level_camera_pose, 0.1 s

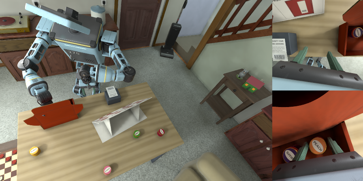R -449 1037 469, 11 94 -32, -94 -1 -34, 66. L -217 924 663, 8 99 -15, -98 5 -20, 66. Base. Camera 1075, 13 78 62, 99 -17 0
R388759367511594468406499466066 L446731416508599485402505480066 B500500500

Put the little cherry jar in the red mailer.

R387747368511594468406499466066
